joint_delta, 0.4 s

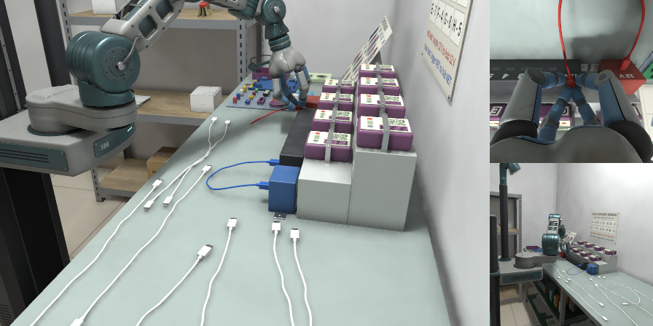R joints 14 -77 49 67 28 50 -7, 557 387 898, 34 2 -94, 63 73 24, 17, tips 0 -27 158, 23 0 158, 0 10 157, -10 0 157. Torso joints 576. Base. Camera 743 -795 1276, -26 86 -44, 96 28 -1

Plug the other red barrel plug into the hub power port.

R542373510564627351524485t500500500i503500500m500490494r511500494 B500500500
